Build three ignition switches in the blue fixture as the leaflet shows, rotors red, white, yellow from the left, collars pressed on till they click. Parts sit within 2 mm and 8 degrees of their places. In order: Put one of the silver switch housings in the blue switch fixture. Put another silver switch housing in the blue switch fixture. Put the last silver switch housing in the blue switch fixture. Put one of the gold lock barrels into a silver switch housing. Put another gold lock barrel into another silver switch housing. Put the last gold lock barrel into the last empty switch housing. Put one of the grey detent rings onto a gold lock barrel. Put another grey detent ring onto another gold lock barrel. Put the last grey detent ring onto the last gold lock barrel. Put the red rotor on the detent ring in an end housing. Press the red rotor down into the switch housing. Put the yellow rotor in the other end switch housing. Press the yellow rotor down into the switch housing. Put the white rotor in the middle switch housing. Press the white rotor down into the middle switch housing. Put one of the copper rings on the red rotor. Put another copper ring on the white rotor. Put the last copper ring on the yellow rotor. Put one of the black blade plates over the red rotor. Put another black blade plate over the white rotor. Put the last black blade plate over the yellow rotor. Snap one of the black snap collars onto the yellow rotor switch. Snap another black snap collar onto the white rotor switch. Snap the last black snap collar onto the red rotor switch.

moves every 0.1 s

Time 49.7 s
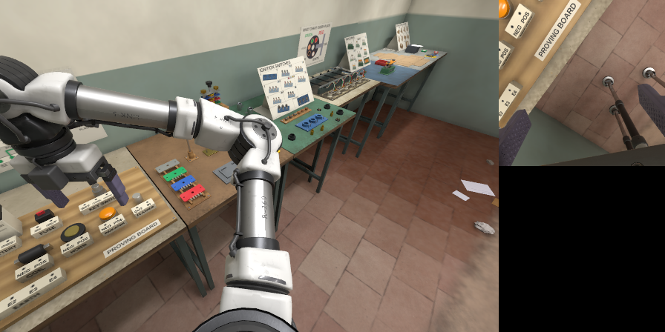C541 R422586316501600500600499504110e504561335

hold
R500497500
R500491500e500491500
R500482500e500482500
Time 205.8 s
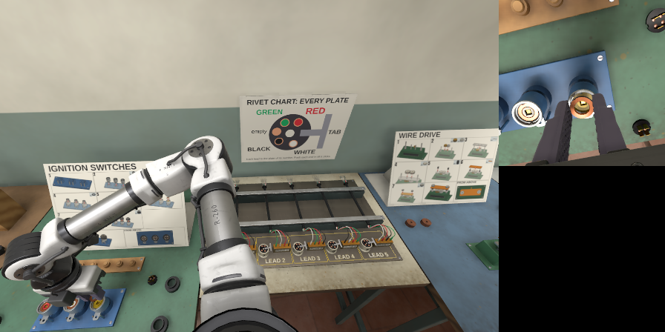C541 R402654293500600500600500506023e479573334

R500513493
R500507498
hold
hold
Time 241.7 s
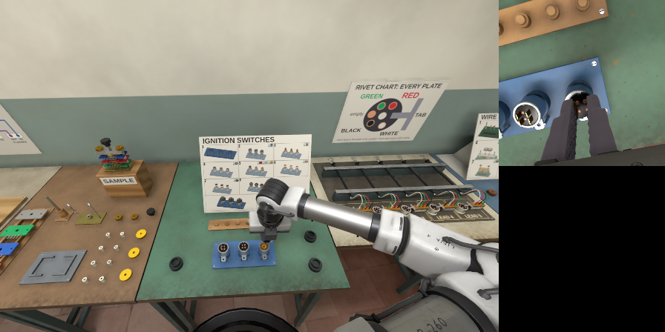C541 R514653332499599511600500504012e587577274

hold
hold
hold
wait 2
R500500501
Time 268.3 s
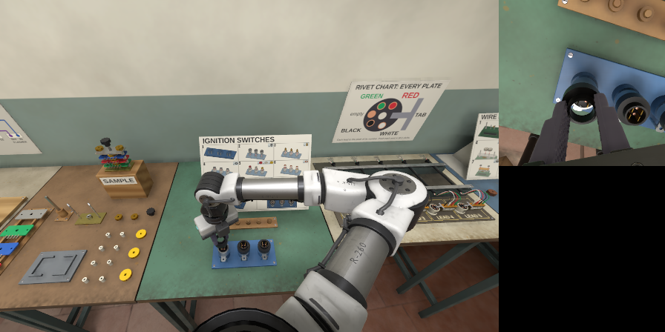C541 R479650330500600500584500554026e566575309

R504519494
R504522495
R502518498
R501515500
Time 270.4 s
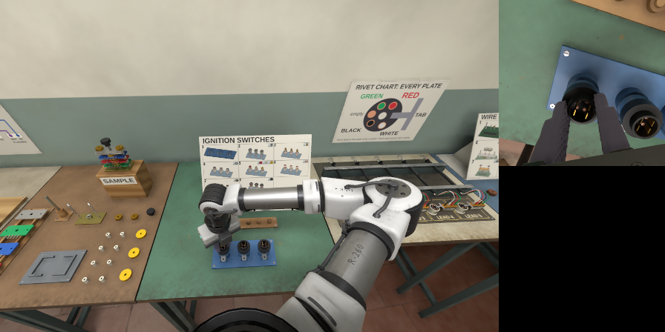C541 R480658328499600500584500554026e566578309

R500503500500500500511
hold
hold
hold
hold
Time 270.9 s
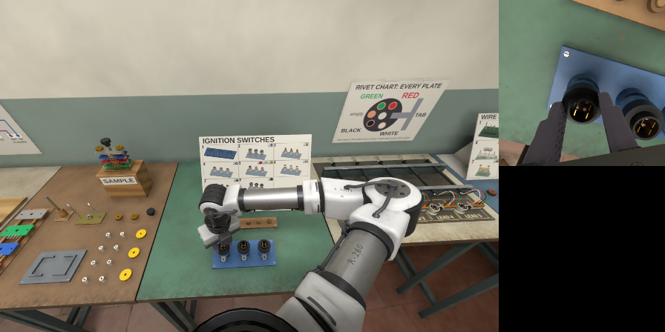C541 R480659328499600500584500554037e566579309

hold
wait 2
R501491500
R500479499500500500540e502493497
R500465499500500500540
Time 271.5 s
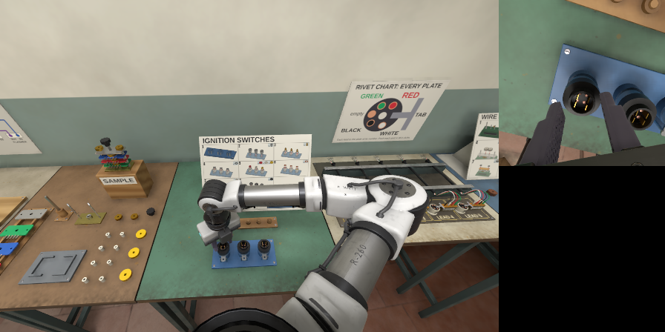C541 R480653328499600500584500554038e567577308

R500459500500500500540
R500460500500500500534
R500467499
R500480500
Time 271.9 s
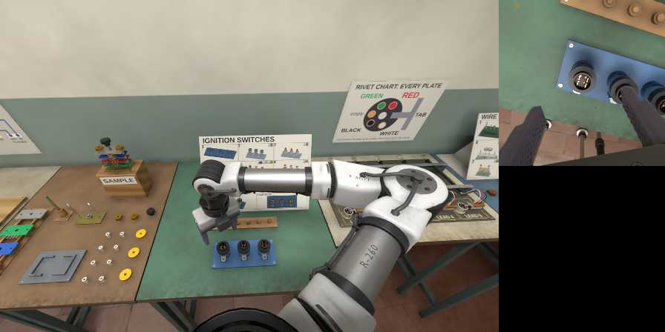C541 R480638328499600500584500554079e568569306

hold
R500500500
hold
hold
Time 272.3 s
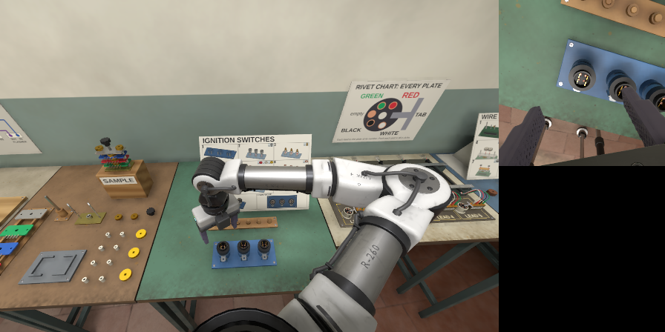C541 R480637328500600500584500554080e568568306

hold
hold
hold
hold
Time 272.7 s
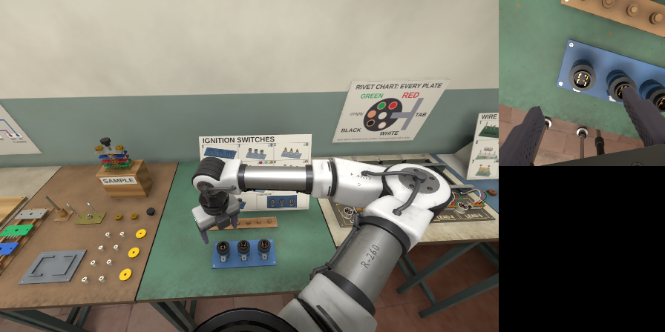C541 R480637328500600500584500554080e568568306

done
